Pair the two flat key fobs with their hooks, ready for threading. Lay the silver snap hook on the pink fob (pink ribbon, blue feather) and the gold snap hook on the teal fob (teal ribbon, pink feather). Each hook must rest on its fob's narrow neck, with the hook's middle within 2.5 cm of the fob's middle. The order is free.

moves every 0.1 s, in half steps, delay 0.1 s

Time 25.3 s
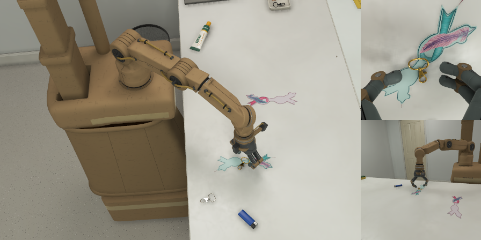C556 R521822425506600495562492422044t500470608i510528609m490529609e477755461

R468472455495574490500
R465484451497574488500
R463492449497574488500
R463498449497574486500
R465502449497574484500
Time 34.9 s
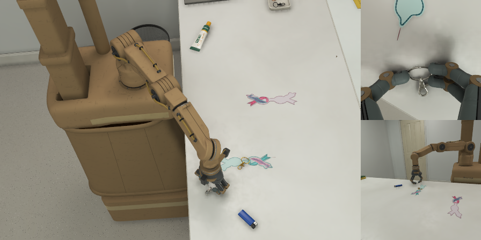C556 R495829406501600499582498443021t500479607i510515609m490515608e465760449

R502488502500498500500
R509474513500486500500
R519460528500472500500t500505498i500495498m500497499
R539456557500456498500
R556460583500444498500
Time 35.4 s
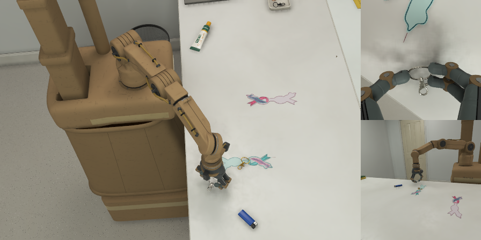C556 R497824408501600499588498452021t500480608i510515609m490514609e466752451

R563470596500440498500
R566480600500438498500
R566486602500438498500
R568490602498438498500
R568496600498438498500
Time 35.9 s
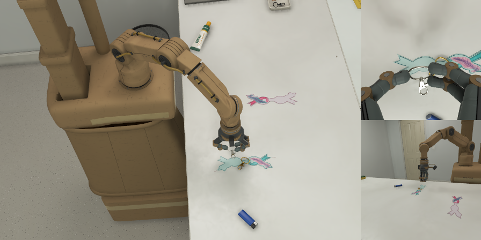C556 R513816434504600498600496506021t500480608i510515609m490514609e473737465

R568500600500438496500
R568504600500438496500
R568508600498438498500
R568514600498438498500
R568520600498436496500
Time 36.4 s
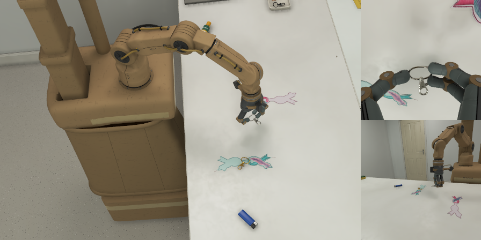C556 R531816462506600498579496561021t500480608i510515609m490514609e482738479

R565532596498436496500
R560540587498442496500
R542540558498456496500
R521536528500472498500
R509526509
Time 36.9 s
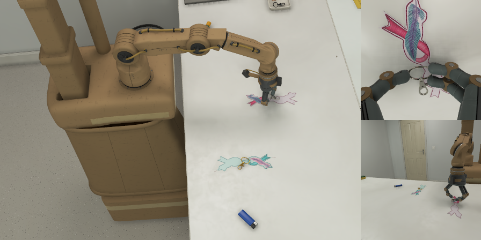C556 R546824486509600498536498593021t500480608i510515609m490514609e490755491

R504514502500496500500
hold
R500502498502500498500
hold
R500500498500500500500
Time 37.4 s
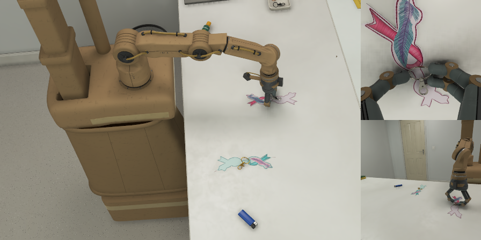C556 R547828488510600499530498595021t500480608i510515609m490514609e490760492

hold
hold
Ri500496498
Rt500502500i500499500m500499500
Rt500499500i500501500m500501500
Rt500498500m500502500
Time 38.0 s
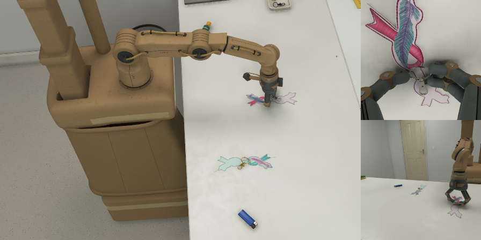C556 R547828487510600499530498595021t500480608i510515609m490514609e490760492

Rt500497500i500502500m500503500
Rt500497500i500503500m500503500
Rt500494500i500508500m500508500
Rt500492500i500512500m500512500
Rt500494500i500510500
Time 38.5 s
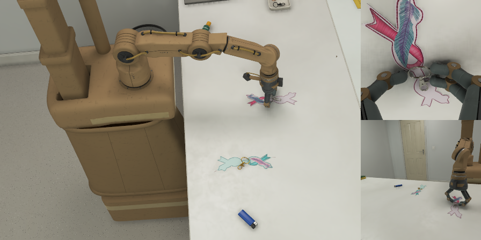C556 R547828487510600499530498595028t500476608i510519609m490518609e490760492

Rt500497500
hold
hold
hold
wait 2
R500494500
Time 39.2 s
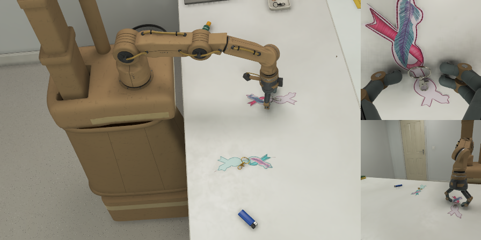C556 R547828487510600499530498595044t500470608i510528609m490528609e490760492

R500484500
R498470498
R494456499
R480430500500500502500
R460406502500500504500
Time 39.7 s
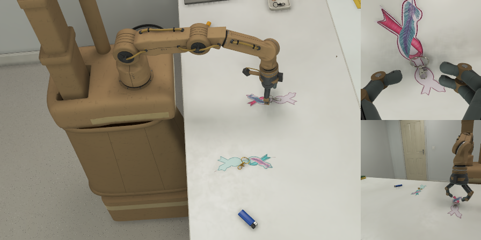C556 R546820488509600499530498595044t500470608i510528609m490528609e489754492

R440402504501500506500
R430414505501500506500
R442440503501500506500
R462466502501500506500
R482486502
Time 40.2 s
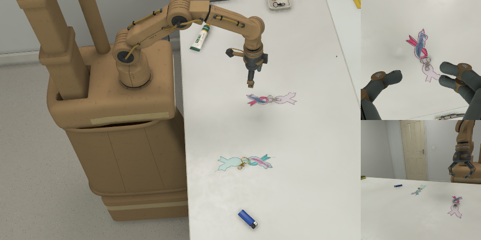C556 R532798489506600499530499595044t500470608i510529609m490528609e478728493

R494496501
hold
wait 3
R502500496
hold
hold
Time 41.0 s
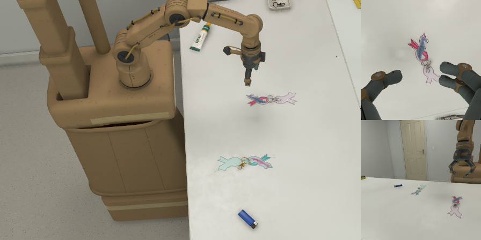C556 R530797489505600499530499595044t500470608i510529609m490528609e476726493

hold
hold
hold
hold
hold
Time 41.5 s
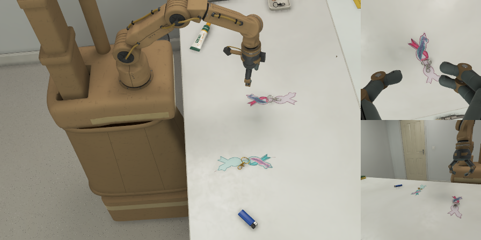C556 R530797489505600499530499595044t500470608i510529609m490528609e476726493

hold
hold
hold
hold
hold
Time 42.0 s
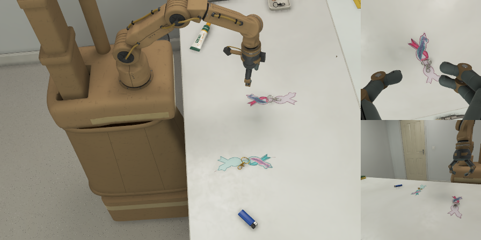C556 R530797489505600499530499595044t500470608i510529609m490528609e476726493

done
